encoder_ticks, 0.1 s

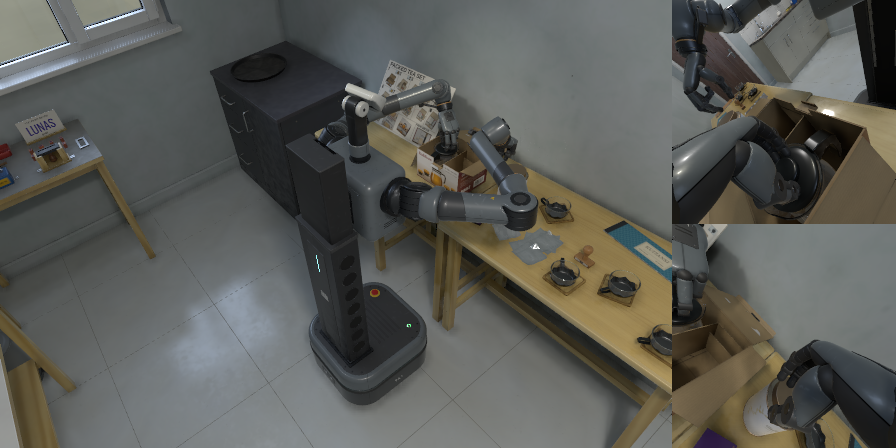R joints 68 78 -59 128 65 -68 58, 565 -149 954, 0 0 -100, 97 22 0, 35, tips 17 21 124, 26 73 125, 6 73 125, -13 40 67. L joints 58 48 -37 90 105 -93 -61, 568 121 889, 1 1 -100, 34 94 1, 36, tips 16 -21 124, 26 -72 125, 6 -74 125, -14 -43 57. Torso joints 535. Base. Camera -653 -1007 2055, 36 63 -69, 80 -58 -11
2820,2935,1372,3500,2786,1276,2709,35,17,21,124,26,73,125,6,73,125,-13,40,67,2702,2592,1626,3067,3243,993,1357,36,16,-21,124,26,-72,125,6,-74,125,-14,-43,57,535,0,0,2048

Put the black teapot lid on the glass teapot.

2820,2934,1373,3500,2786,1276,2709,36,17,21,124,26,72,125,6,73,125,-13,40,66,2700,2591,1625,3067,3242,994,1355,39,17,-20,124,26,-75,125,6,-76,125,-13,-43,57,535,0,0,2048
